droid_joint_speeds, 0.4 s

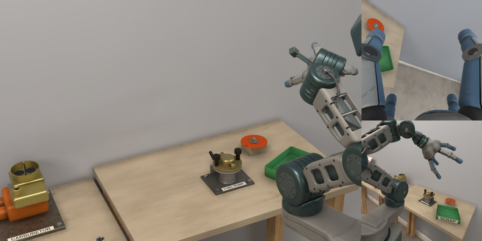R joints 5 11 -60 126 55 47 55, 356 -262 407, 48 -71 -51, -75 -64 19, 160, tips 0 -93 158, 93 0 158, 0 93 158, -93 0 158. Torso joints 591. Base. Camera -461 1125 1142, 62 -62 -48, -72 -69 -4

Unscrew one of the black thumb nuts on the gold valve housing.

[-0.02, 0.21, 0.41, 0.06, -0.89, -0.09, 1.19, 0.00, 0.000, 0.000, 0.000, 0.000, 0.000, 0.000, 0.000, 0.000, 0.000, 0.000, 0.000, 0.000, 0.001, 0.000, 0.000, 0.000]
